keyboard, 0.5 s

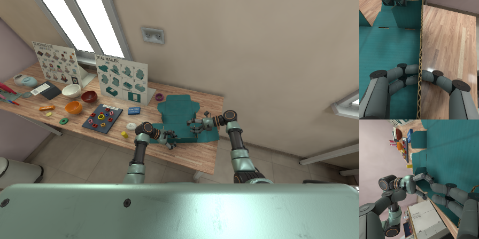R 53 624 346, -92 39 -1, 39 92 1, 45, tips 0 -32 129, 12 30 131, -12 31 131. L -24 722 295, 68 73 2, 2 1 -100, 0, tips 0 11 130, 12 -7 131, -12 -7 131. Base. Head 0 57. Camera 739, 0 84 54, 100 0 0

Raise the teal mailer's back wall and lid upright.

R> a3 r20 w70 i11 e1 l5 x1 middle 0 -5 -1 L> x1 thumb 0 -13 -12 index 0 10 -8 middle 0 10 -9
